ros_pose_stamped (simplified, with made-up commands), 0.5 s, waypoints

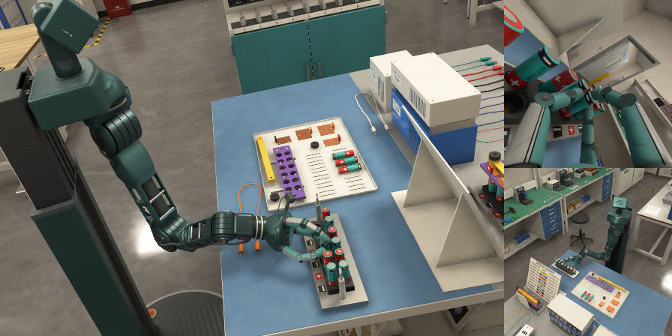R 468 -382 83, 67 -74 0, -64 -58 50, 18, tips 0 -18 152, 13 7 152, -17 10 152. Base. Camera 202 -1139 880, 15 81 -57, 94 -29 -18
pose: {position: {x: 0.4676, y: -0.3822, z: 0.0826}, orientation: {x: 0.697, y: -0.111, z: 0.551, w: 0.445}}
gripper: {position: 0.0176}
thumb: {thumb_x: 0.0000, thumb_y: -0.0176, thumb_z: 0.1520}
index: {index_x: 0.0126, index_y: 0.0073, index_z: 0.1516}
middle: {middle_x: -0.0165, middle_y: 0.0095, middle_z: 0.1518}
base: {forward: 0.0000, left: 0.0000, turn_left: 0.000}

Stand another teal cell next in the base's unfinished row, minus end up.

pose: {position: {x: 0.4673, y: -0.3816, z: 0.0782}, orientation: {x: 0.697, y: -0.111, z: 0.551, w: 0.445}}
gripper: {position: 0.0225}
thumb: {thumb_x: 0.0000, thumb_y: -0.0208, thumb_z: 0.1524}
index: {index_x: 0.0154, index_y: 0.0087, index_z: 0.1517}
middle: {middle_x: -0.0186, middle_y: 0.0112, middle_z: 0.1520}
